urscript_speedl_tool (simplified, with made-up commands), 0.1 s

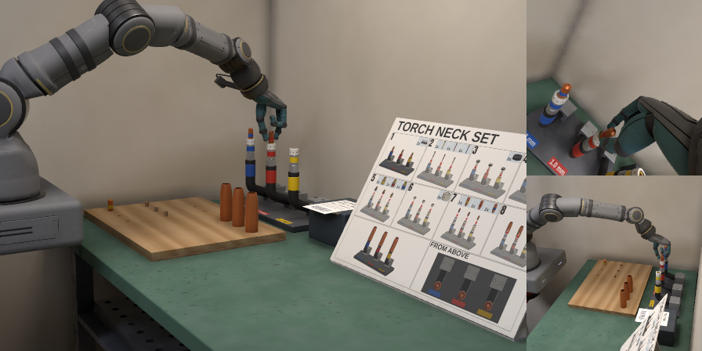R 22 201 1606, 2 100 6, 84 -5 54, 8, tips 13 24 104, 14 52 106, 6 38 58. Base. Camera 396, 0 18 98, 100 -1 0

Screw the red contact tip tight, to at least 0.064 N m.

speedl(in_tool([0.000, 0.000, 0.000, 0.00, 0.00, 0.00]), a=5)
rq_move(244)
set_thumb([-0.026, 0.018, 0.000])
set_index([0.019, -0.023, 0.001])
set_middle([0.000, 0.000, 0.000])
set_base([0.000, 0.000, 0.00])
